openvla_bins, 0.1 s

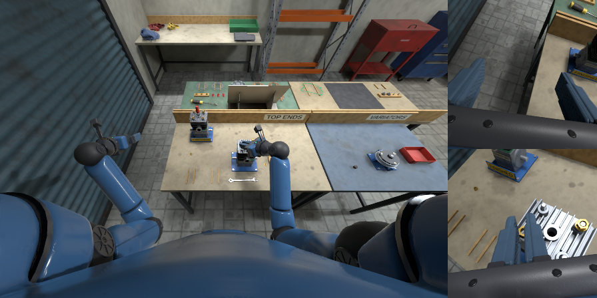R 100 -22 766, -50 -13 85, 76 -53 37, 12. L -438 -51 672, -12 -30 95, 99 -13 8, 94. Base. Head 0 56. Camera 852, 0 -56 -83

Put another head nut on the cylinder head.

128 129 130 128 129 130 22 128 128 128 128 128 128 255 128 128 128 128 128
